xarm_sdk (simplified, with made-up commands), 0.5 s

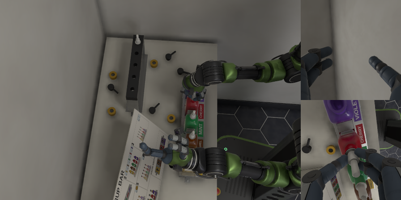R 418 -71 205, -8 -1 -100, -100 -4 8, 7, tips 0 -12 146, 12 15 147, -12 11 146. L 462 323 691, 45 12 88, 85 23 -47, 63, tips 0 41 146, 12 -40 147, -12 -40 146. Base. Camera 393 579 1548, 13 -39 -91, -96 -29 -1
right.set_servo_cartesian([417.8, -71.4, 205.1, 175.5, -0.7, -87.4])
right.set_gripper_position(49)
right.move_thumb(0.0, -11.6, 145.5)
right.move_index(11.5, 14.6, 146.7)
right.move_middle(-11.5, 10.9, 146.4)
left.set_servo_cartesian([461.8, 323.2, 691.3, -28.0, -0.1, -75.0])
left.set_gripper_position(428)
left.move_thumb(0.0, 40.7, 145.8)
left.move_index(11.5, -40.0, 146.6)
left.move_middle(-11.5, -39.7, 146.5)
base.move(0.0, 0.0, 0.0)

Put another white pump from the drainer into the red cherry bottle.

right.set_servo_cartesian([417.8, -71.4, 205.4, 175.5, -0.6, -87.4])
right.set_gripper_position(133)
right.move_thumb(0.0, -19.5, 145.7)
right.move_index(11.5, 22.0, 147.1)
right.move_middle(-11.5, 18.0, 146.6)
left.set_servo_cartesian([461.9, 323.2, 691.3, -28.1, -0.1, -75.0])
left.move_index(11.5, -39.7, 146.6)
left.move_middle(-11.5, -39.4, 146.4)
base.move(-0.1, 0.0, 0.0)
